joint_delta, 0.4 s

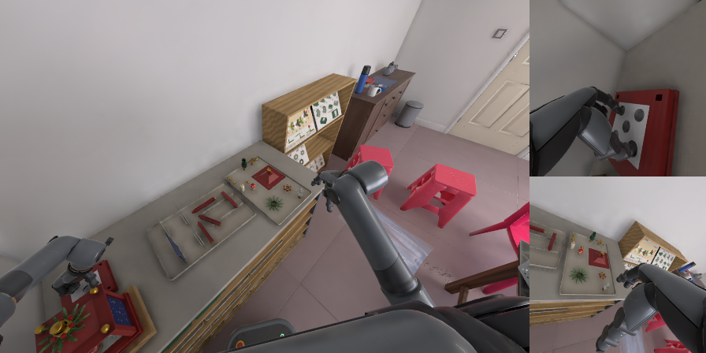R joints -7 26 -4 133 17 -86 18, 474 -290 304, 0 0 -100, 100 0 0, 96, tips 17 -13 122, 29 106 123, 6 107 125, -18 107 121. L joints 25 57 -47 45 -146 69 -93, 402 626 42, -34 7 -94, -6 -100 -6, 39, tips 17 -8 124, 27 -84 125, 6 -44 75, -13 -40 67. Torso joints 832. Base. Camera 129 -14 807, 68 -13 -72, -18 -98 0

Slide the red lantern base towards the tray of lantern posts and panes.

R502500498498498500501500 L518468487454493484500501t500500500i500501500m500500500r500500501 B500500500
